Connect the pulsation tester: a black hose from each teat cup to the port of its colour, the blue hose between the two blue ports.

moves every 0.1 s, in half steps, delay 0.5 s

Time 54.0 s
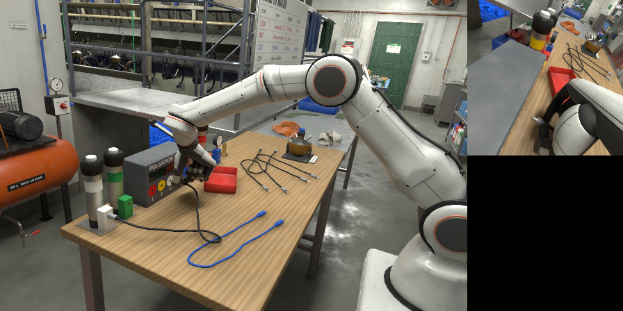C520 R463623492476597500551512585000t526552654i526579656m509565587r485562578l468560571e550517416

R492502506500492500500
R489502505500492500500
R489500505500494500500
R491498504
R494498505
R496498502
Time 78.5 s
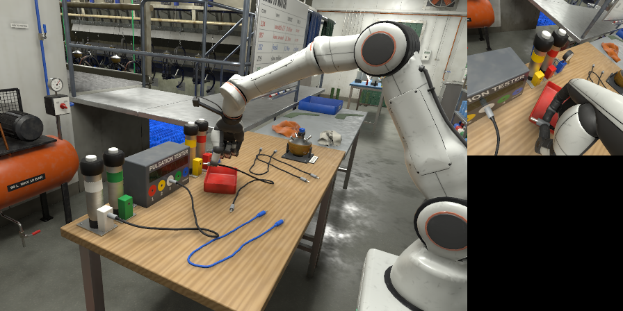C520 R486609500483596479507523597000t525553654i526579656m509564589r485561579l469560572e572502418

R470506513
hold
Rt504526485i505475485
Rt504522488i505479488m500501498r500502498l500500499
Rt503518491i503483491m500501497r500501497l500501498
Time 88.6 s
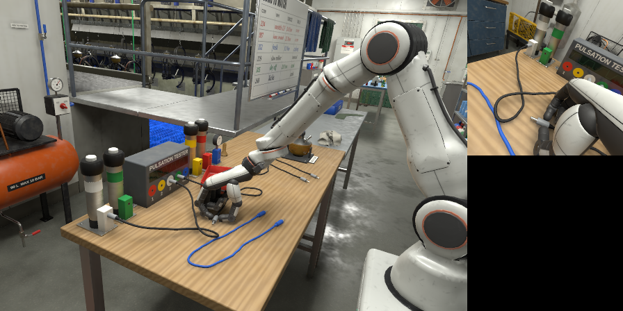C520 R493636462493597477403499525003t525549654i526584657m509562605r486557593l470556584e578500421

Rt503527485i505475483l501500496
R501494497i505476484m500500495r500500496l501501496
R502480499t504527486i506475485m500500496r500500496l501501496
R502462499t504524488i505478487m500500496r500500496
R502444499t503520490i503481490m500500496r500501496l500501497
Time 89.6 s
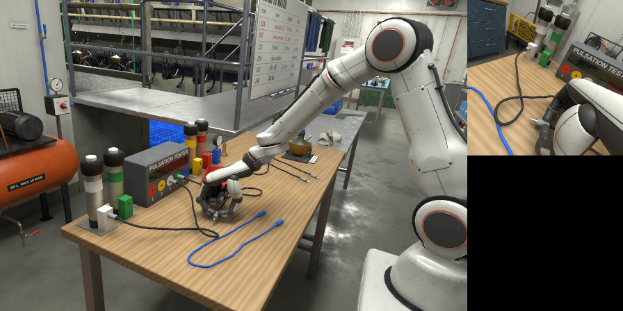C520 R493632462493597477403499525000t524552653i526579655m509562597r486557586l470557578e579499419

R502486499500500500500t504524487i505478486m500502498l500501499
R502496499t503519490i504482490m500502497r500502498l500501498
Rt503515492i503486492m500501497r499501497l500501498
Rt502511495i502489495r499502498
R501492497500502500500m500500501l501500500
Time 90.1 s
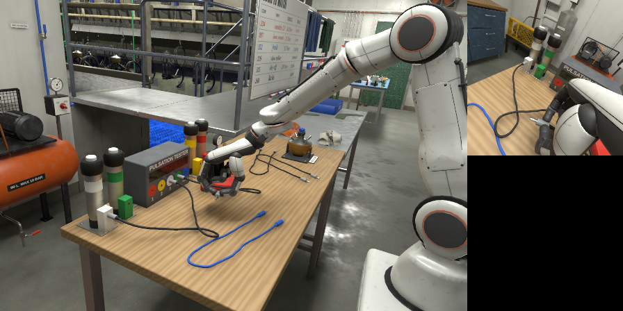C520 R493614462493597477403499525000t524552654i526579656m509563590r486559580l469559573e586493411

R496478496502508504500
R491462491504516509500
R487448488504526516500t502513493i502488493m500499501r500500501l500499501
R485438487504536521500t503516491i503485491
R484430486503546523500t503519490i504482489
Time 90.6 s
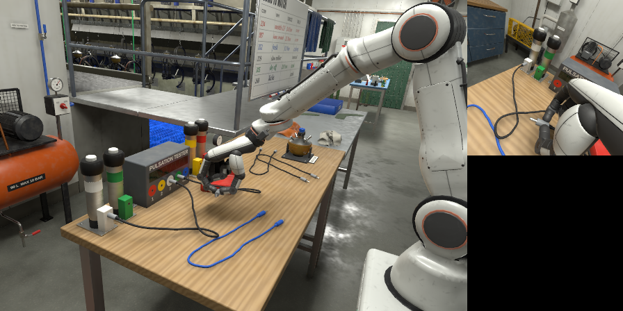C520 R493613462493597477403499525000t525552654i526579656m509565586r485561578l468560570e587493410

R476424479503550523500t503522488i504480487l501500501
R458420470508548521500t504525487i505478486
R436426465513544513500t505527485i506475484
R417456459510540506500
R403480454504542503500t505528484i506474483
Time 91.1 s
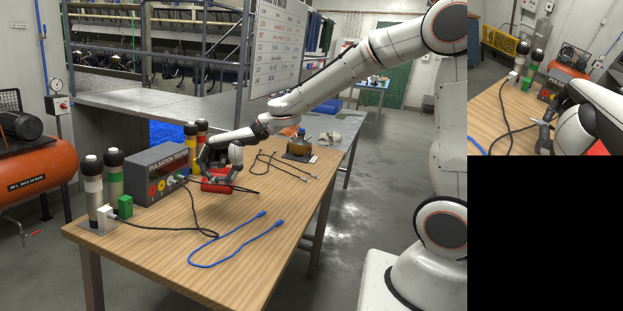C520 R489600460476596483413486547000t525552654i526579656m509564589r485561579l468559571e594489400

R413510461490546498500
R429526470479550499500
R451546482475550499500
R465552488474550497500
R476556492473550496500
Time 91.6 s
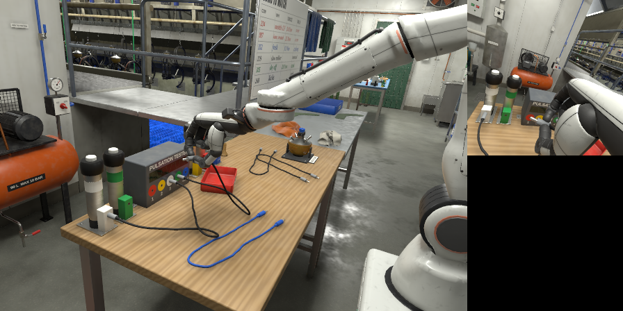C520 R472584453461592504443472577000t525553654i526579656m509564589r485561579l468559572e603486388

R481558494472550494500
R484560495472548494500
R482564496472550494500
R479570495474550493500
R478572496476548492500
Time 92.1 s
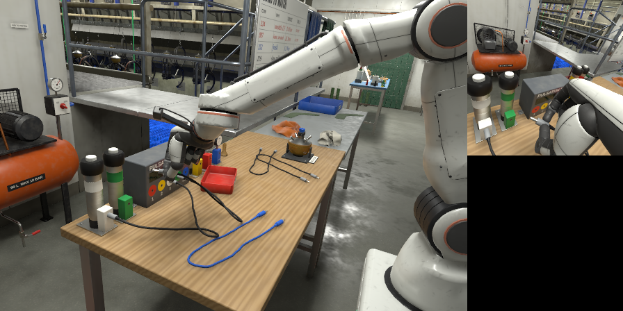C520 R457594447465594503486492599000t525553654i526579656m509564589r485561579l468559572e581491391

R466568504480540492500
R453556513487528496500
R455534518495512498500
R464514518
R481498512
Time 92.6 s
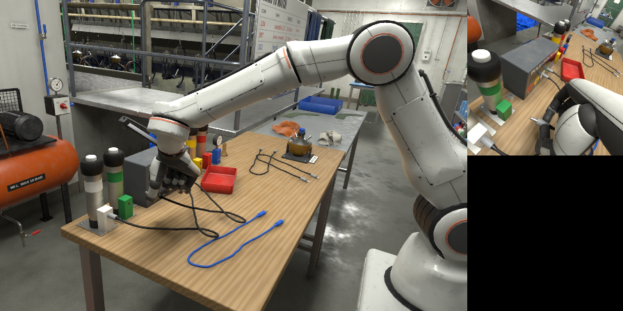C520 R451613445470595494533516593000t525553654i526579656m509564589r485561579l468559572e559503395

Rt505527484i506475484
Rt504524487i505477487l501500500
R503498501t504520489i504481489m500501498r500501498l500501499
R503498501498502501500t503516492i503485492r500501497l500501498
Rt503513494i503488494r500501498l500501499
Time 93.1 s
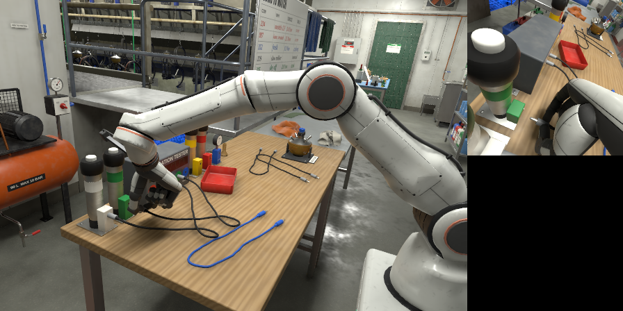C520 R440624448473596492550521584000t525553654i526579656m509564589r485561579l468559572e541520400

R503498501500500500500i502488494m500500501r499500500l501500500
hold
hold
Rr500500501l501499501
hold
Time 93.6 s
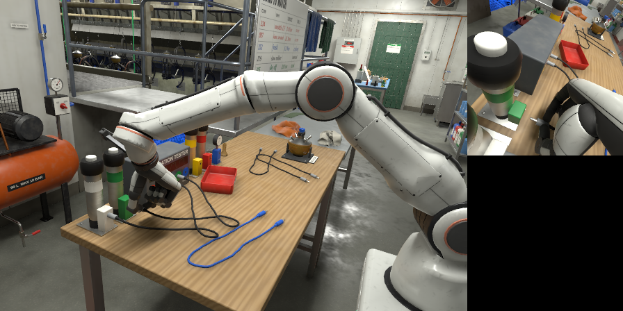C520 R440623448472596492550522584000t525552654i526579656m509565587r486562577l468560570e541521400

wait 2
R496498506
R492500511499500498500
R491502513
R492500511
R493498508500498500500
R494496505
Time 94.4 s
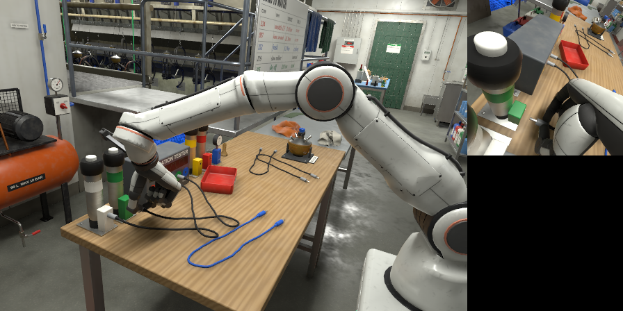C520 R440624448472596492550522584000t525552654i526579657m509565588r485562579l468560572e541521400

R496498504
hold
R499498503
R499496503
hold
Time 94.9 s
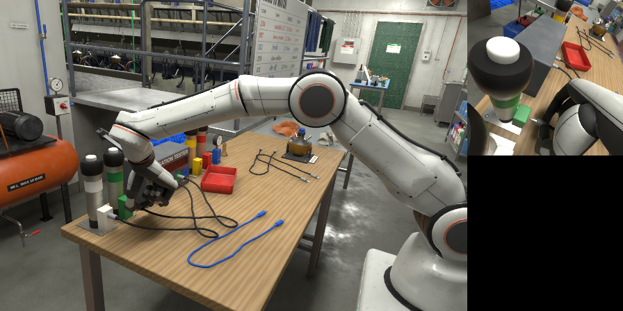C520 R438624450474596491549521584000t525552654i526579657m509565588r485562579l468560572e538525402

hold
Rt503515492i503486493m500499501l501500501
hold
R500498500
R495498503
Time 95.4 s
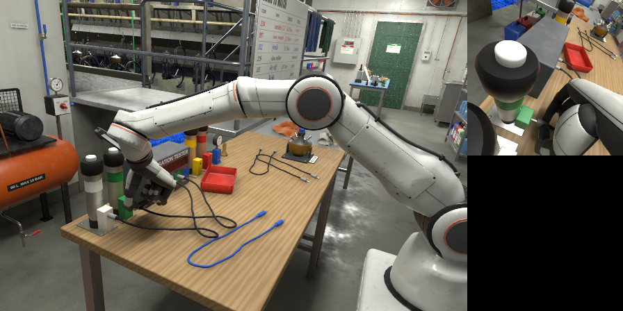C520 R436624451474596491549521585000t525552654i526579657m509565588r485562579l468560572e538526402

R489498505t502514493i501487493
R487498504t503516491i502484491
R485496505t504519490i503482490
R485498505t505522488i504479488
R483496506t506524486i505477485
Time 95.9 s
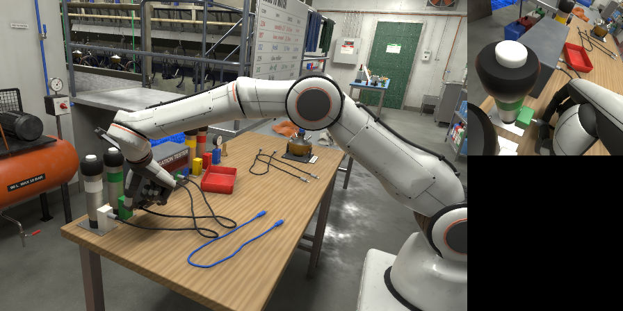C520 R436624451474596491549521584000t525552654i527579657m509564589r485562579l468560572e538526402

R480496505t506526485i505474482
R480496505t506527484i505473481
R479496506i506473482
R479496506
R478496504500498500500
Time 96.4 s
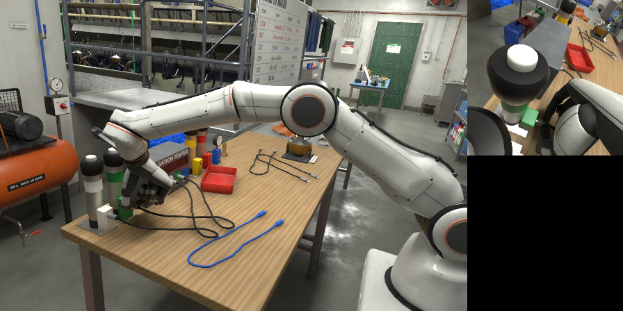C520 R434624452474596491550521584000t522553654i527579657m509564589r485562579l468560572e535530403

hold
R484496504
hold
hold
R494498501t505514494i503485492
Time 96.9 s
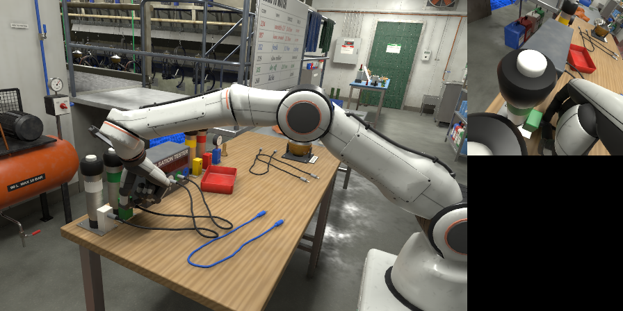C520 R432624453473596491550522584000t519554653i526579656m509564589r485562579l469560572e534532403

R503498501t501500500i500499500l500500501
R503498501t500499500i500501500l500500501
Rt500498500i500501500l501500500
Rt500498499i500501499l501500500
R505498497t500498499i500502499
R515484495500498500500t502492501i499508500m500499506r500497504l501497503
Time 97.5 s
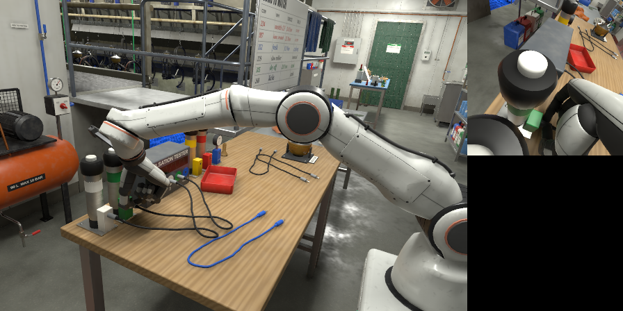C520 R432624453473596491550522584000t519554653i526579657m509564589r485562579l469560572e534532404

R530470489t504493501i499508500m500499508r500498504l501498504
R559464488502508499500t504496501i499505500m500499508r500497509l501497508
R589470489504522498500t503500501i500501500m500500509r500499505l501500505
R612484496502544499500i500499500m500500508l501499503
R624498503501562497500m500499505r500500503l501500502
